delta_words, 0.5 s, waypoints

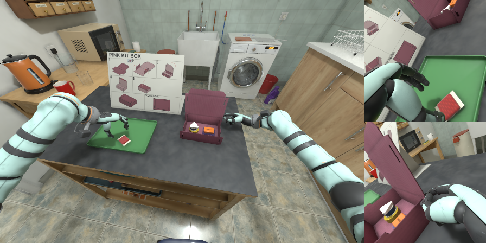R 192 425 395, -89 34 -29, -25 16 95, 0, tips 28 66 79, 24 92 102, 4 33 54. L -267 395 334, 0 100 0, -64 -1 -77, 50, tips 13 -8 105, 18 -70 105, 3 -71 106. Base. Head 2 31. Camera 470, -1 71 70, 100 1 0

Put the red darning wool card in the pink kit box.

R right 0 tipaway 0t500499500i500500500m500500500 L left 2 down 58 tipaway 0 open 1t500499500i500500500m500500500 B500500500
